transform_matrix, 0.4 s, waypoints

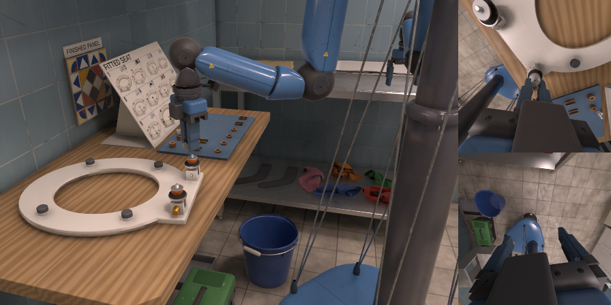R 270 -442 112, 0 0 -100, -57 -82 0, 94. L 226 506 116, 1 0 -100, 100 6 0, 16. Base. Camera -577 928 509, 75 -50 -42, -56 -83 -2
right matrix: 0.823 -0.568 0.001 0.270 -0.568 -0.823 -0.002 -0.442 0.002 0.001 -1.000 0.112; gripper: 0.094
left matrix: -0.063 0.998 0.005 0.226 0.998 0.063 -0.002 0.506 -0.003 0.005 -1.000 0.116; gripper: 0.016
base: 0.000 0.000 0.000

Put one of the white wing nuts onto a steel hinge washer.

left matrix: -0.474 0.881 0.006 0.147 0.881 0.474 0.003 0.574 0.000 0.007 -1.000 0.111; gripper: 0.000
